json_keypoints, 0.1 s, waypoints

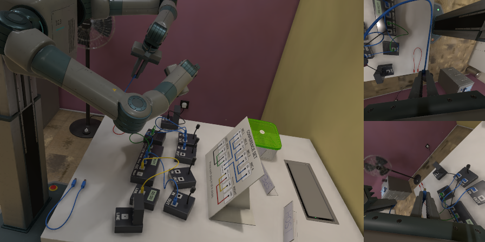R 509 196 334, -33 65 -68, 59 -42 -69, 11. L 347 243 359, -36 26 -90, -92 -28 29, 11. Base. Camera 665 -1091 949, -4 86 -51, 98 14 15
{"right": {"points": [548.9, 117.6, 415.6, 500.0, 202.5, 344.6, 518.2, 189.6, 323.3]}, "left": {"points": [390.4, 212.6, 467.2, 333.1, 238.9, 363.9, 361.3, 247.5, 355.0]}, "base": [0.0, 0.0, 0.000]}

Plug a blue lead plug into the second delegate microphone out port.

{"right": {"points": [554.5, 111.8, 423.1, 510.5, 194.3, 347.3, 520.5, 184.2, 333.2]}, "left": {"points": [401.1, 219.1, 479.0, 350.9, 237.3, 371.1, 369.4, 241.8, 365.1]}, "base": [0.4, 0.6, 0.001]}
